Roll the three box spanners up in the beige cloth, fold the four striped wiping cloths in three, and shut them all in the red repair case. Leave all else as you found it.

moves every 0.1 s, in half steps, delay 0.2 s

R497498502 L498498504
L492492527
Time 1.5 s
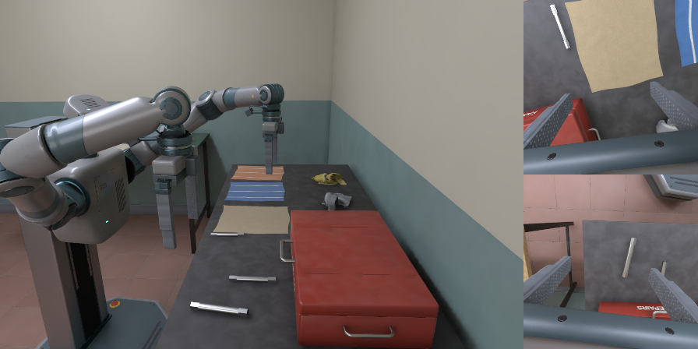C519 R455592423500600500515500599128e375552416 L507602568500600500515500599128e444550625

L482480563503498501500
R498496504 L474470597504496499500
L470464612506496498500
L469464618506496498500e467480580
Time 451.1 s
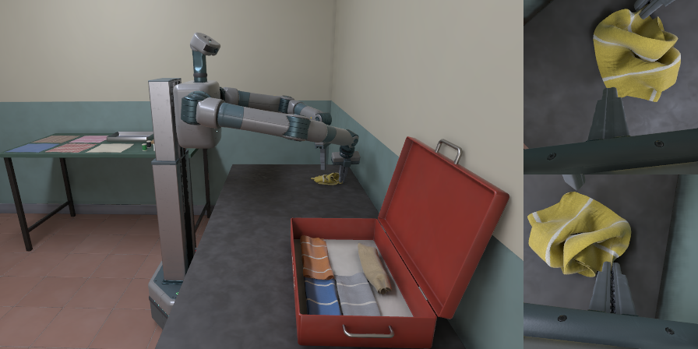C519 R598655681502591541600496503003e531570603 L580648710504600498453500412000e531570782

L496496498501480502532
L497496495501476502500
L497496495501474502516
L498496497501474502500
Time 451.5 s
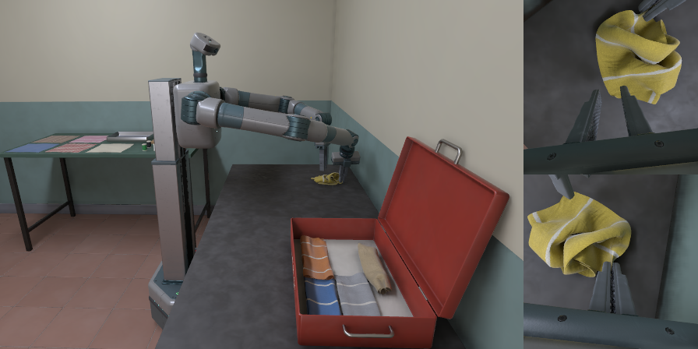C519 R598655681502591541600496503003e531570603 L580648709504600498461500408032e531571782

L496496498501480502500
L497496499500488500500
hold
hold
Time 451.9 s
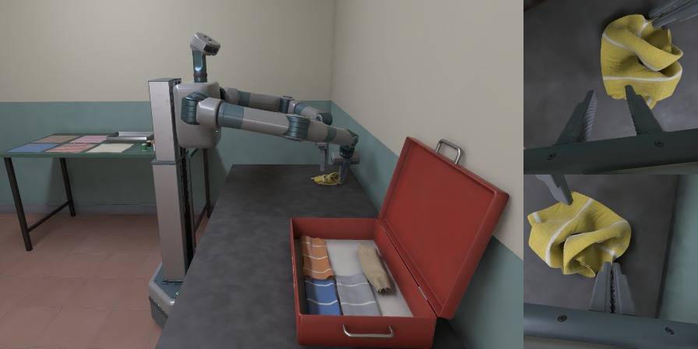C519 R598655681502591541600496503003e531570603 L579648709503600499473500404048e531571781

hold
L505528497498490501484
L511554495496482501500
L511558495496482501500
L505540497
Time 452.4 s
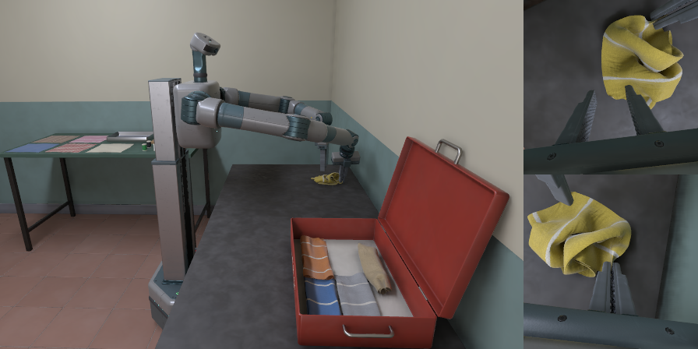C519 R598655681502591541600496503003e531570603 L580650709503600498476499403032e531573780

L501522497
L496516498
hold
L499504498500500500496
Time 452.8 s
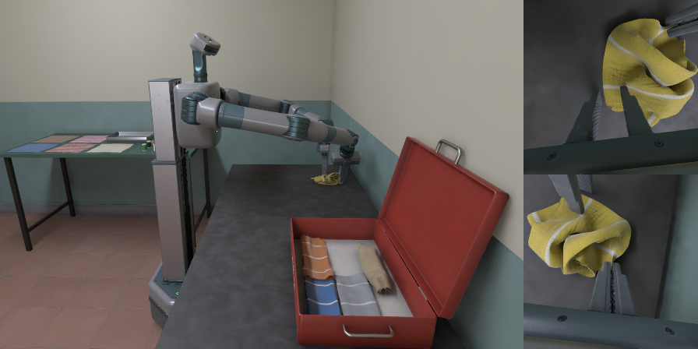C519 R598655681502591541600496503003e531570603 L581658708503600497482497402032e531577779

L499502498
L499502498500500500495
L498502497
L498502497500500500496
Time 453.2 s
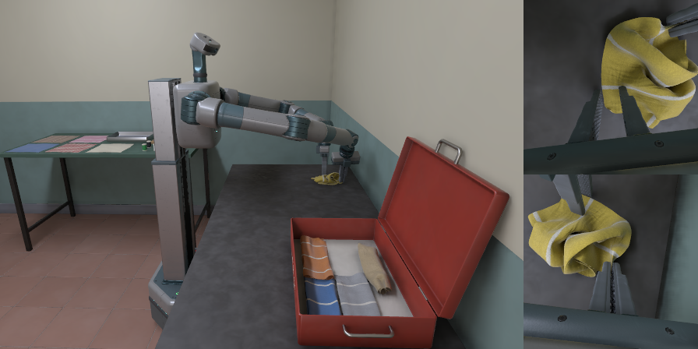C519 R598655681502591541600496503003e531570603 L581658708503600497482497402023e531577779

L497502495
L497502495502500499496
L497502495
L497502495502500499496
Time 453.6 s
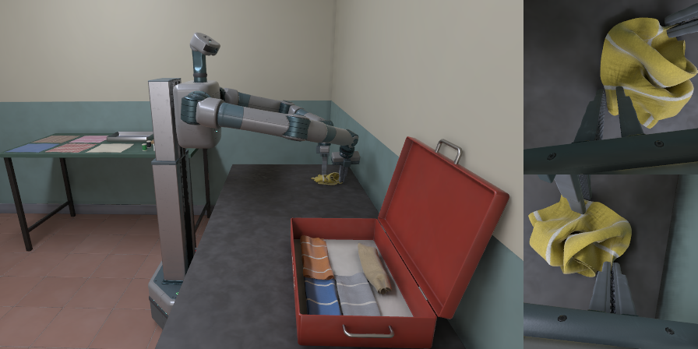C519 R598655681502591541600496503003e531570603 L581658707503600496482497402015e531577778

L497502495500500500500
L497502495500500500497
L497502495
L497502495500500500497
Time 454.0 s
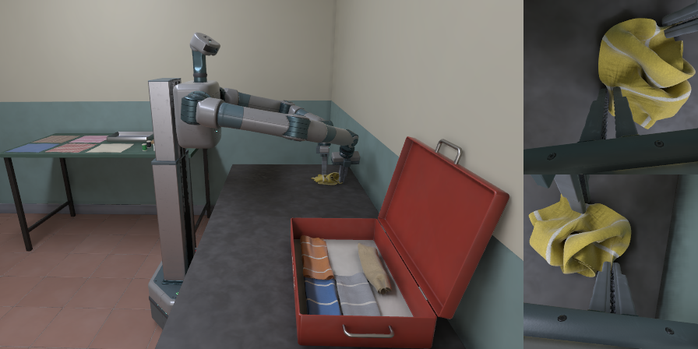C519 R598655681502591541600496503003e531570603 L581658706503600497482497402005e531577778

L497502495
L497502495
L497502495
L497502495
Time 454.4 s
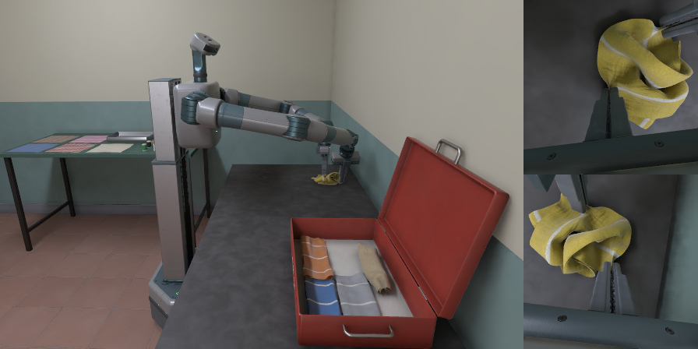C519 R598655681502591541600496503003e531570603 L581658706503600497482498402003e531577777

hold
hold
hold
R495488496497502499500 L499488506501514497500
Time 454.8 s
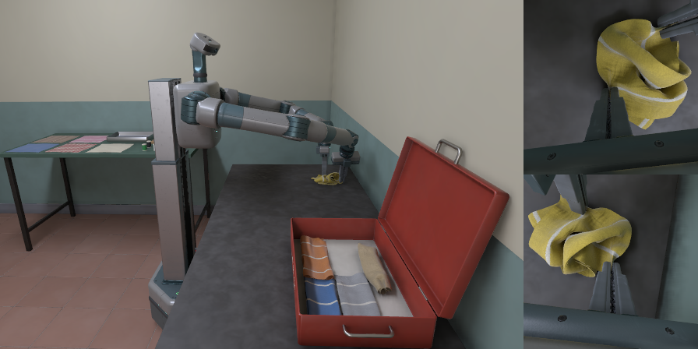C519 R598655681502591541600496503003e531570603 L581658705503600497482498402003e531577777

R494476495494502499500 L502474513499528496500
R492468491492504498500 L503462519500538493500
R488466493492504498500 L503456522500540493500
R490464492492504498500 L503456522501540494500
R490464492492504498500 L505454521501540494500
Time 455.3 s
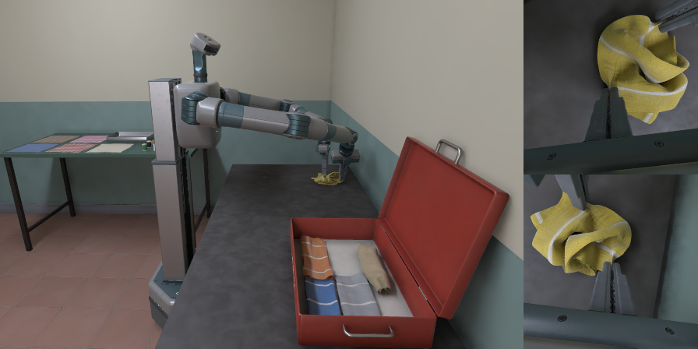C519 R598652680503592538600496502003e531565602 L581654707505600496467498406003e531574781

R485460488492504498500 L502452518501542494500
R477456487491504497500 L498452511503542493500
R473452485491504497500 L494448509503542493500
R470450484489504495500 L493448507504542492500
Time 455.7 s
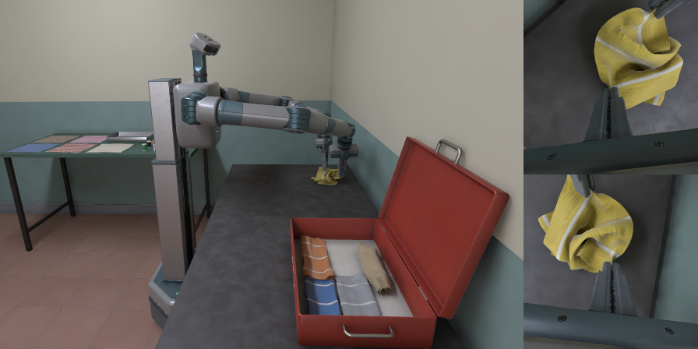C519 R596646678505594533600495499003e531559599 L582647711508600495445500416003e530569785

R470452484491504497500 L493448507504544492500
R470452484489504495500 L493448507503544493500
R470452484491504497500 L495448506503544493500
R470450484491504497500 L495448506503542493500
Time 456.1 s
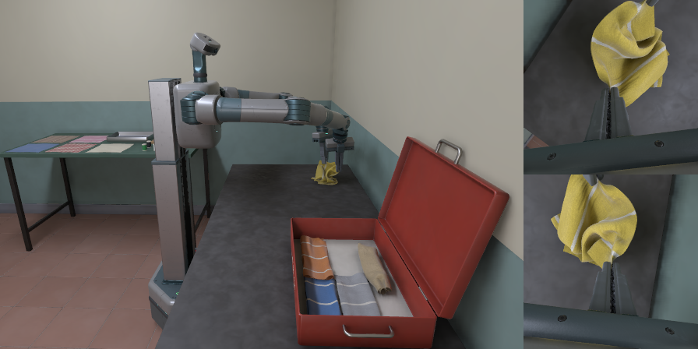C519 R592638676509596528600492497003e530550595 L581638712512599495426505433003e529564788

R469450483491504497500 L495448506504542492500
R469450483489504495500 L493448507504542492500
R468450485489502495500 L493448507503544493500
R467448484489502495500 L491446504503542493500
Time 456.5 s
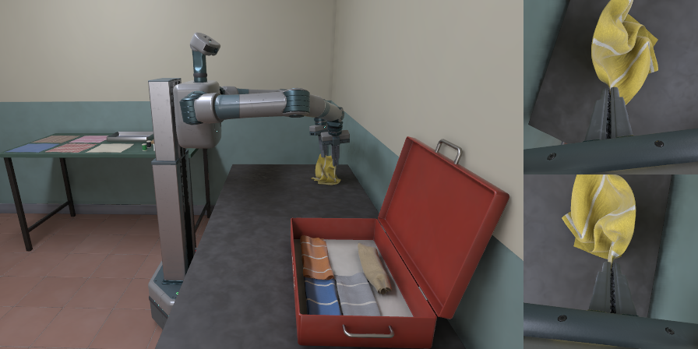C519 R587629673512597522599489495003e529541592 L581630714514599494412510454003e528559791

R459442479493502493500 L479440497503534491500
R449432474495502489500 L465430488503526486500
R441424470495502486500e464434457 L452424479502520484500
R435420469496500483500e459430458 L447420475502518484500
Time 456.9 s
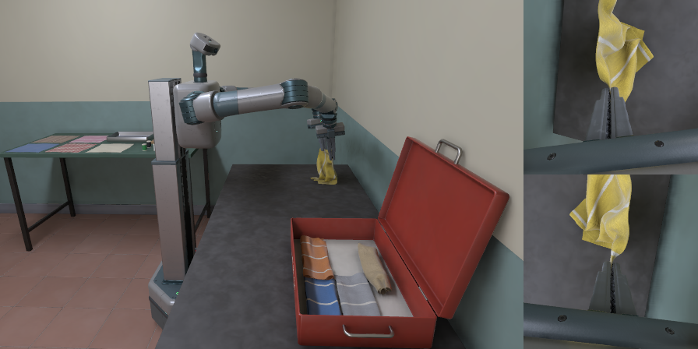C519 R581621670516597517599485495003e525532587 L579620714518598492404515475003e526554795

R437420471496500483500 L445420477502518484500
R437420471495500486500 L448420477502518484500
R437422471495502486500 L447422475502518484500e494450502
R437422471495502486500 L447422475502518484500e494450499
